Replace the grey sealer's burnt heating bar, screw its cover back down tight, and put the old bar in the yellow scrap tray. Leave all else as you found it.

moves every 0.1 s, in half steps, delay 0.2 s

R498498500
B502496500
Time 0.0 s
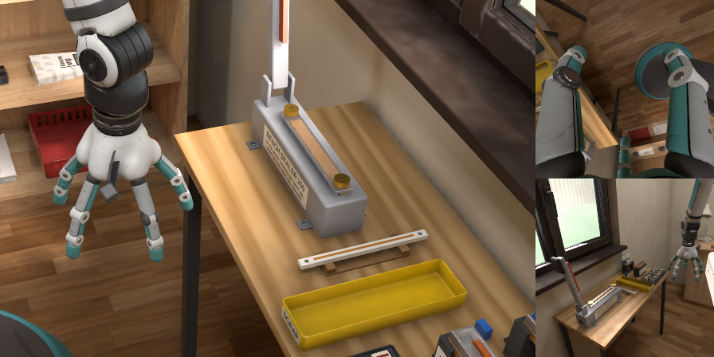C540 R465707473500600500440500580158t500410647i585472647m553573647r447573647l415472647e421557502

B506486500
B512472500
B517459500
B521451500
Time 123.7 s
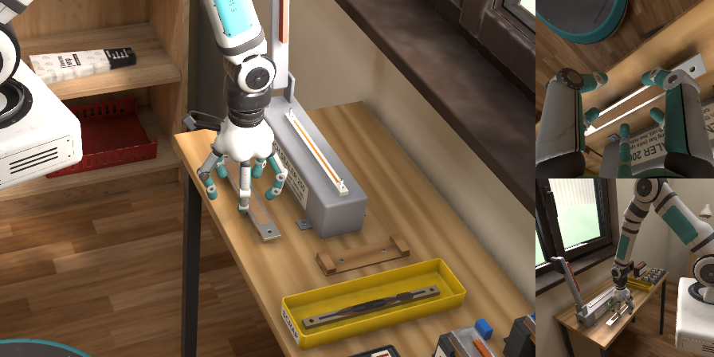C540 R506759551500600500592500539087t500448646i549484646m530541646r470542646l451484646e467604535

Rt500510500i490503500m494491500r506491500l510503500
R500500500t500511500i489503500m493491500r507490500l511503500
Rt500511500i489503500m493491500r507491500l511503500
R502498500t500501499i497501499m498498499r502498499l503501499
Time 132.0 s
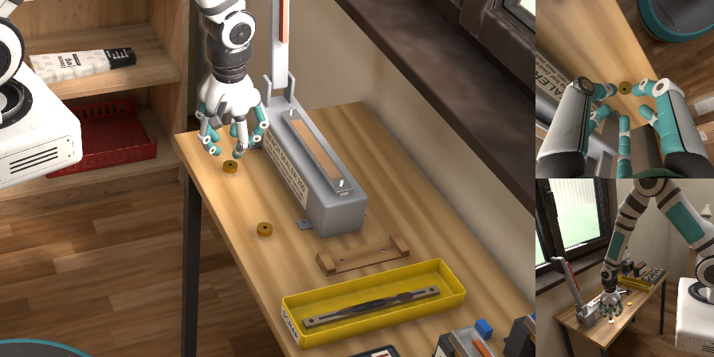C540 R500751573505600504458498591046t500468646i529491646m518525646r482525646l471491646e456599543

Rt500501500i500500501m499500500r500499500l500500501
Rt500501500i499500500m499499500r500499500l501500500
Rt500504500i496501499m497496499r503496499l504501499
R500500498t500500501i499500500m500500501r500500501l501500500
R502508498t500501499i497501499m499498499r502498499l503501499
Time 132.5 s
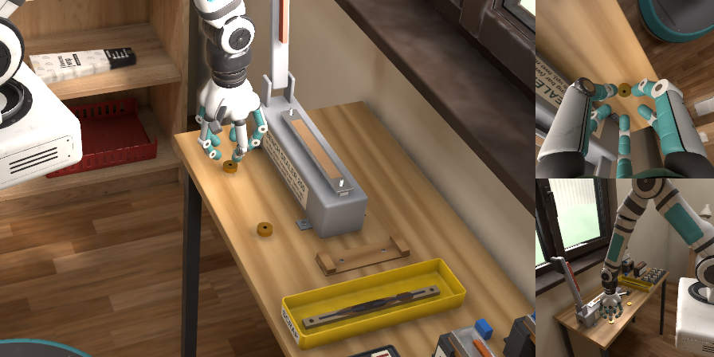C540 R500752573505600505459498591042t500471646i528491646m517523646r483523646l472491646e457599544

R502518498t500499501i502500501m502502501r499502501l498500501
R502524498
R502526500t500500501i500500501m500500501r500500501l500500501
R502526500t500504500i496501500m497496500r503496500l504501500
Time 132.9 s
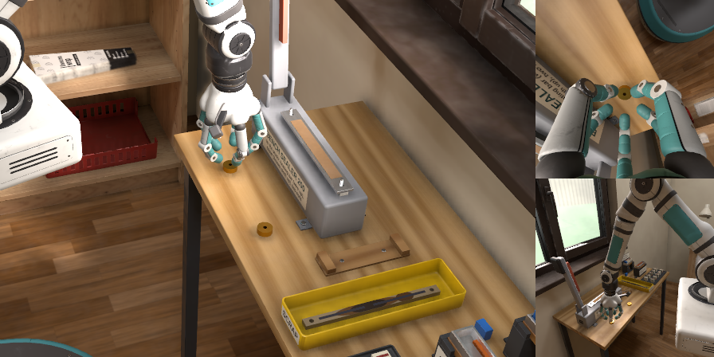C540 R500756573505600505459498591042t500471647i527491646m517523646r483523646l473491646e459602545

R500524498t500506500i492502500m495493500l508502500
R499520496t500506500i495501500m497496500r503495500l505501500
R500512498t500506500i495502500m497496500r503496500l505502500
Rt500505500i496501500m498497500r503496500l504501500
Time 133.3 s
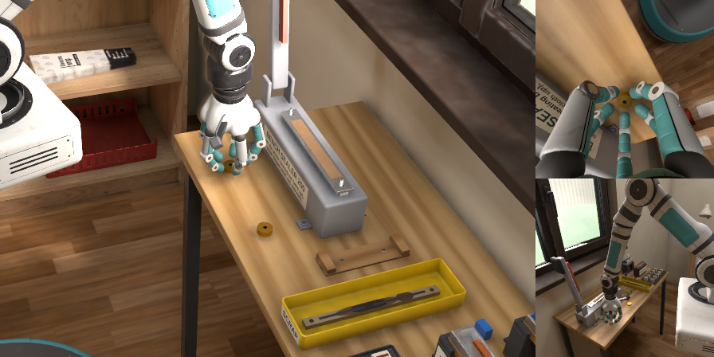C540 R501761573505600505459498591031t500476647i522493647m514519647r486520647l478493647e462606547

R500500498t500504498i494502498m496495498r503495498l506502498
Rt500509495i486504493m491488493r508489493l513504493
Rt500515492i480507488m487483488r512483488l520507488
Rt500515492i479507487m487482487r513482487l521507487
